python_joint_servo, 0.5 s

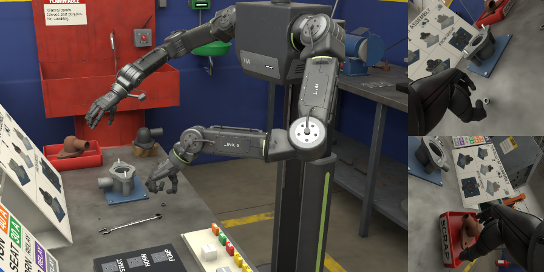R joints 29 69 -51 105 36 -35 16, 534 -351 130, 27 -23 -93, 87 48 14, 74, tips 13 -3 105, 18 86 105, 4 81 106, -10 81 102, -24 82 89. L joints 31 31 -56 95 32 -53 17, 505 72 36, 0 0 -100, -82 58 0, 13, tips 14 -21 91, 14 -58 92, 5 -36 62, -8 -34 55, -18 -33 50. Torso joints 859. Base. Camera 991 1117 624, -48 -81 -34, -86 51 1
right.servo_j([0.513, 1.208, -0.885, 1.828, 0.620, -0.605, 0.286])
right.gripper.move(0.074)
right.move_thumb(0.013, -0.003, 0.105)
right.move_index(0.018, 0.086, 0.105)
right.move_middle(0.004, 0.081, 0.106)
right.move_ring(-0.010, 0.081, 0.102)
right.move_little(-0.024, 0.082, 0.089)
left.servo_j([0.538, 0.535, -0.977, 1.649, 0.562, -0.926, 0.293])
left.gripper.move(0.013)
left.move_thumb(0.014, -0.021, 0.091)
left.move_index(0.014, -0.058, 0.092)
left.move_middle(0.005, -0.036, 0.062)
left.move_ring(-0.008, -0.034, 0.055)
left.move_little(-0.018, -0.033, 0.050)
torso.move(0.859)
base.move(0.000, 0.000, 0.000)

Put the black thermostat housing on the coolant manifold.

right.servo_j([0.169, 1.551, -0.872, 2.148, 0.217, -0.284, 0.613])
right.gripper.move(0.070)
right.move_thumb(0.013, -0.004, 0.105)
right.move_index(0.018, 0.081, 0.105)
right.move_ring(-0.010, 0.082, 0.102)
right.move_little(-0.024, 0.081, 0.089)
left.servo_j([0.538, 0.533, -0.978, 1.647, 0.562, -0.926, 0.293])
left.gripper.move(0.014)
left.move_thumb(0.014, -0.021, 0.090)
left.move_index(0.014, -0.059, 0.092)
left.move_middle(0.005, -0.037, 0.062)
